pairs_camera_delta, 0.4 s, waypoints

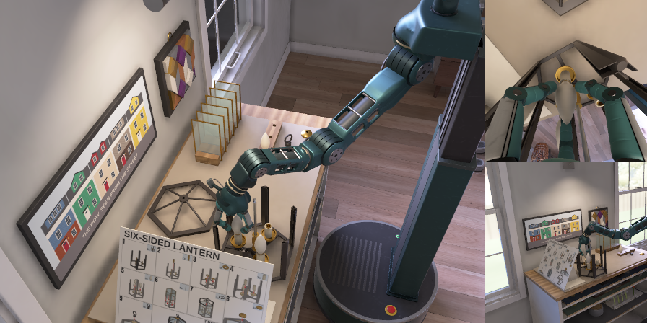R -17 187 1421, 8 71 70, 95 -26 15, 35, tips 0 -26 153, 22 13 153, -22 13 152. Base. Camera 2116, -3 -70 -71

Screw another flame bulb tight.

position x=+1 y=+1 z=+0 rotation rx=+0.0 ry=+0.3 rz=+0.2 grip=-5 thumb thumb_x=+0 thumb_y=+4 thumb_z=+0 index index_x=-3 index_y=-2 index_z=+0 middle middle_x=+3 middle_y=-2 middle_z=+0 | base forward=+0 left=+0 turn_left=+0.0
